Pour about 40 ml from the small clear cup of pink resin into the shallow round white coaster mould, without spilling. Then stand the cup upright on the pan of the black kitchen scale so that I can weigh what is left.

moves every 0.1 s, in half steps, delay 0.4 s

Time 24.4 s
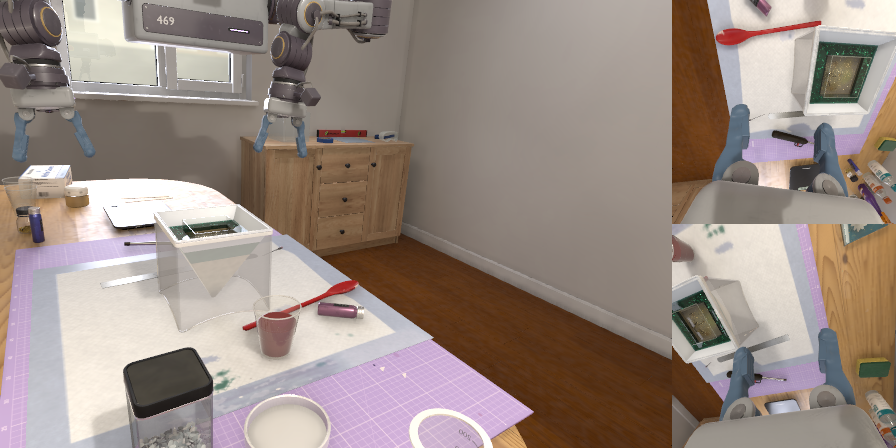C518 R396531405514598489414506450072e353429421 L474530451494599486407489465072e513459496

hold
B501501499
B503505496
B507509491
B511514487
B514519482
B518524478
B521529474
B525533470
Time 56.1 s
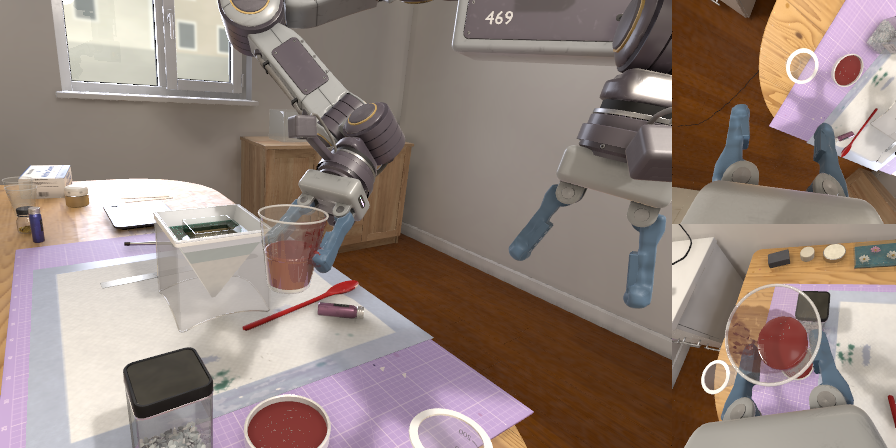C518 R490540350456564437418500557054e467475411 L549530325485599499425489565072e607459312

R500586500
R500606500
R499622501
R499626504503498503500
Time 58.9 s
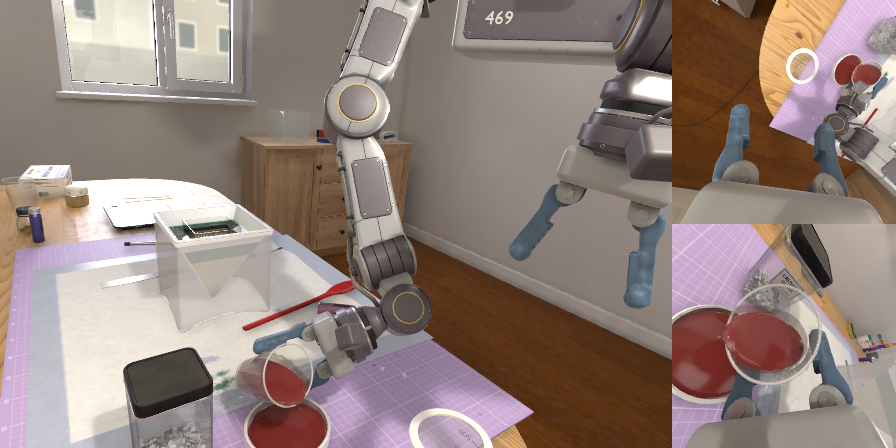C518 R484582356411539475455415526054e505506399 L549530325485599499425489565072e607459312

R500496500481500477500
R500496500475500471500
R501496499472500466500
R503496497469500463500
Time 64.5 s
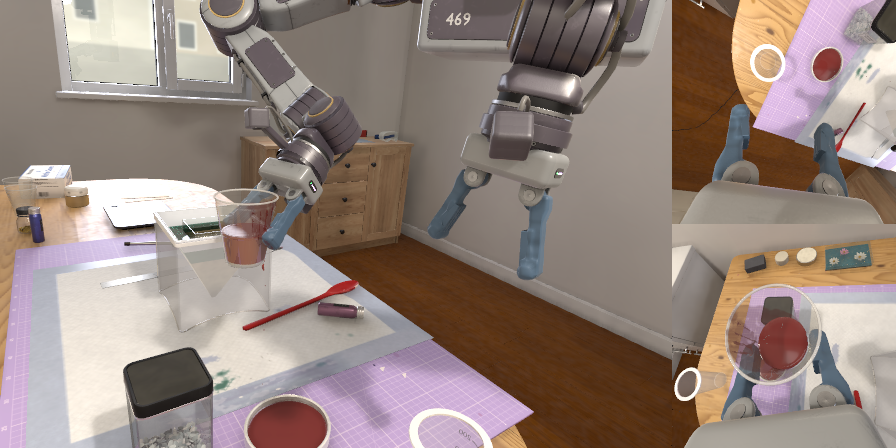C518 R476540363453565440422500562054e457476428 L533530335485599499429489569072e591459318

B499494496
B499492495
B499491494
B499490494
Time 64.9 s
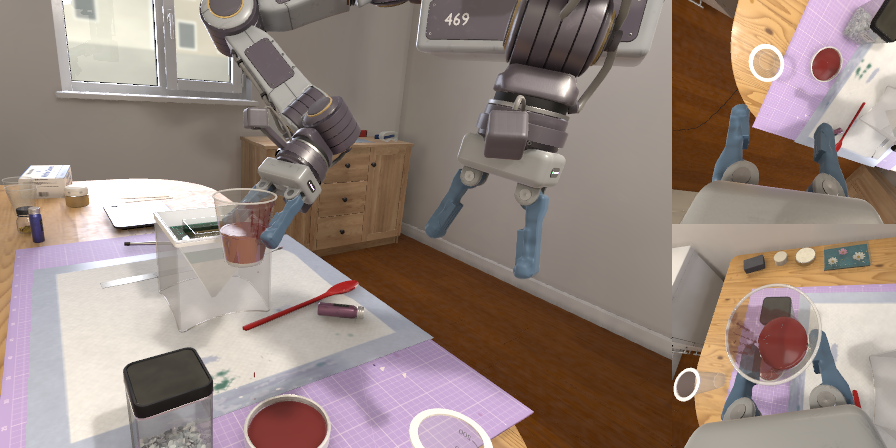C518 R475540364452565441422500563054e456476429 L532530335485599500429489570072e590459318

B499490493
B499489493
B499489493
B499489493
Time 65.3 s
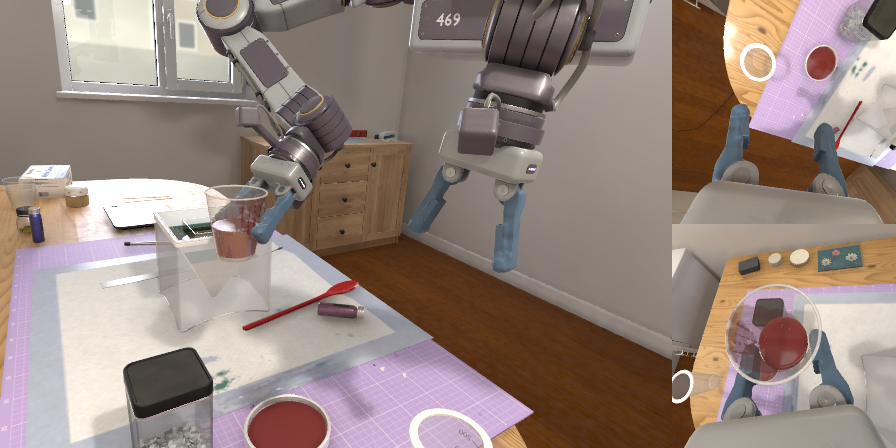C518 R472540367452565441423500564054e454476432 L529530338485599500430489570072e586459320

B499490493
B499491494
B499492495
B499493495
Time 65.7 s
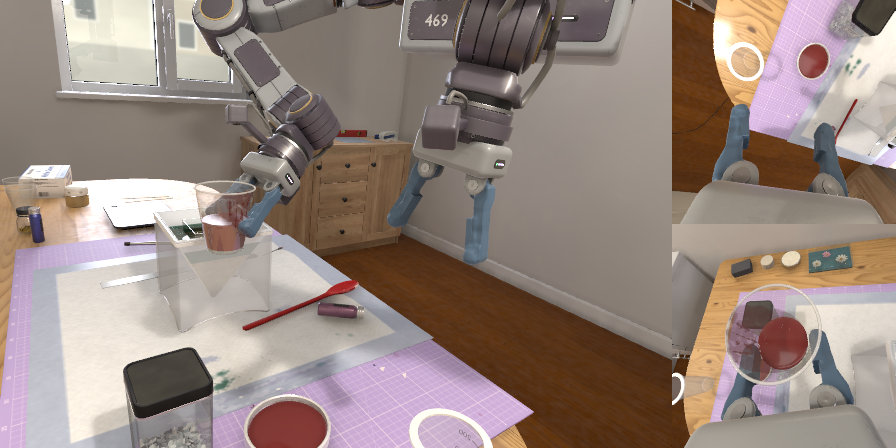C518 R467540372450565442424500565054e451476437 L523530342485599500431489572072e581459322

B500494496
B500496497
hold
B500499499
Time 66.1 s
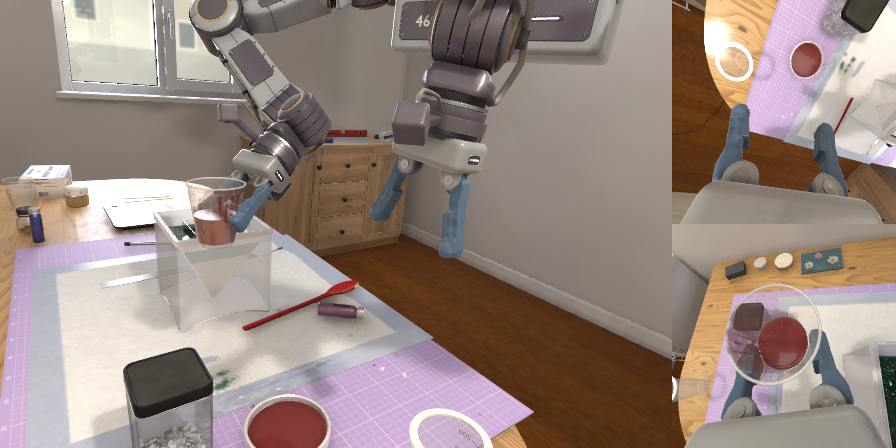C518 R464540376449565443425500566054e448476442 L519530345485599500433489573072e576459324

B500499499
B500497498
B499495497
B499493496
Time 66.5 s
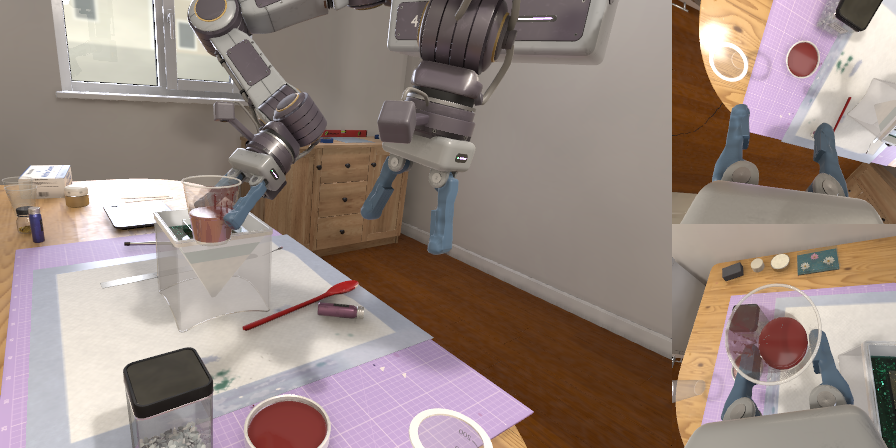C518 R462540378449565444426500567054e447476444 L517530346485599500433489574072e574459325

B499492495
B499492494
B499491494
B499490493
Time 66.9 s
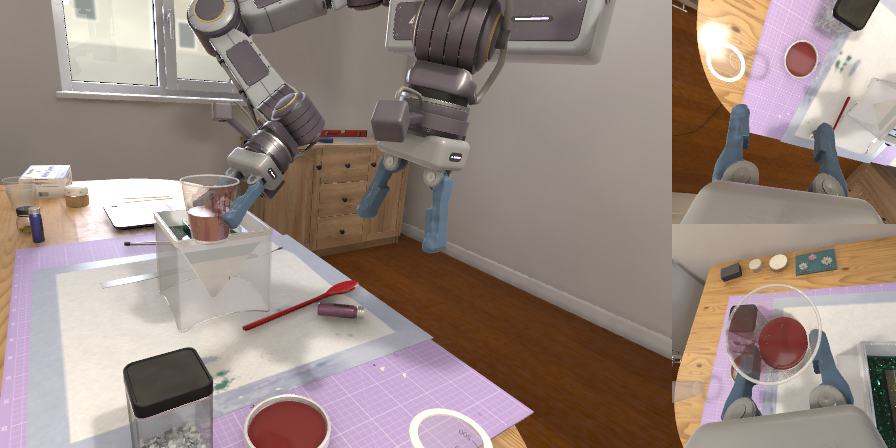C518 R461540379449565444426500568054e446476445 L516530347485599501434489574072e572459326

B499489493
B499489493
B499489493
B499490493
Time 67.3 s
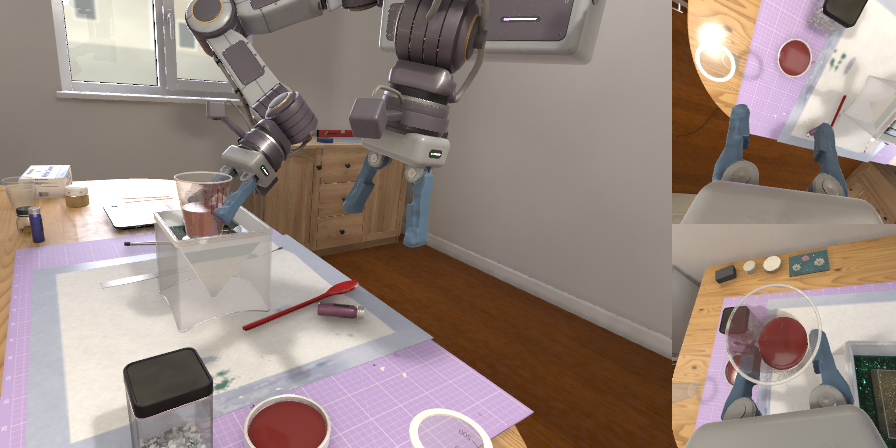C518 R458540383448565445427500569054e444476449 L512530350485599501435489575072e568459328

B499491493
B499492494
B499493496
B500494497
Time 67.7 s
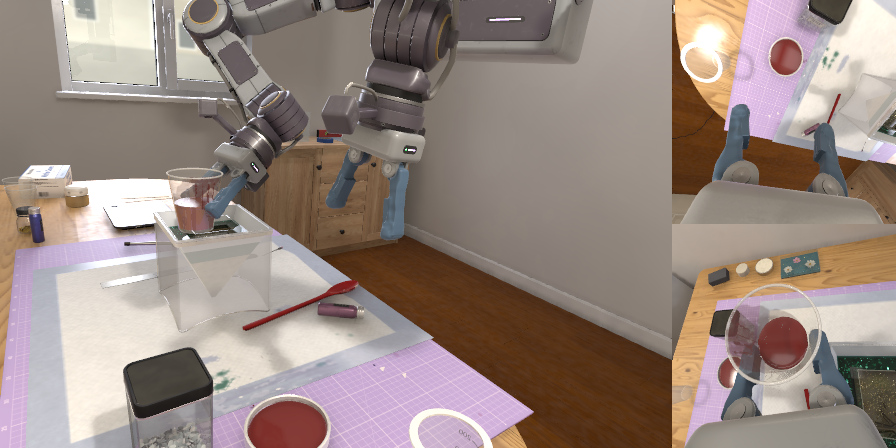C518 R453540388447565446429500570054e441476454 L507530354485599501436489576072e563459331

B500496497
hold
hold
B500499499
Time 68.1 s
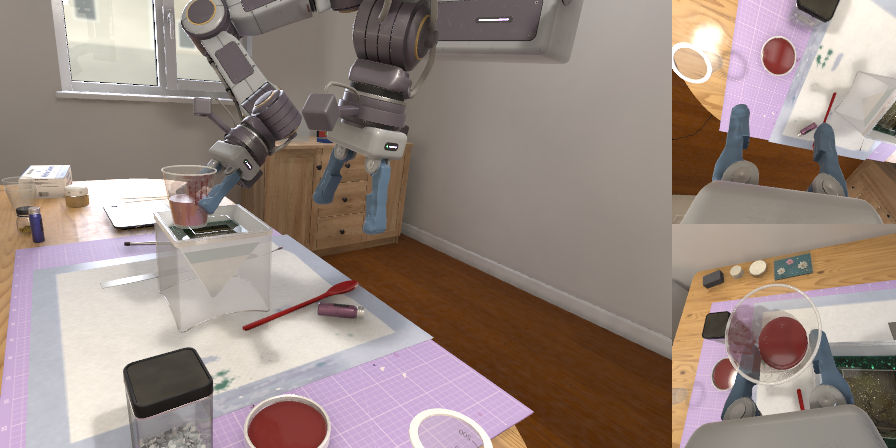C518 R450540392446565447430500571054e439476459 L504530357485599501438489577072e559459333

B500497498
B499495497
B499493496
B499492495
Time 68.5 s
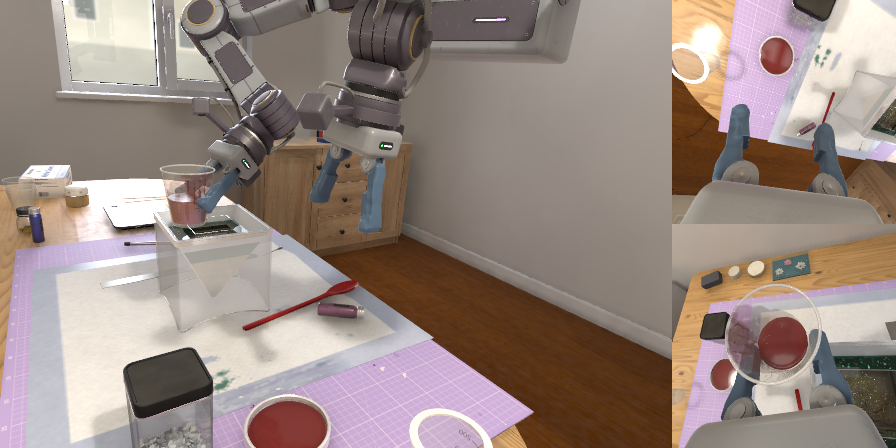C518 R450540393446565447430500572054e439476460 L502530358485599501438489578072e557459334

B499491494
B499490494
B499490493
B499489493
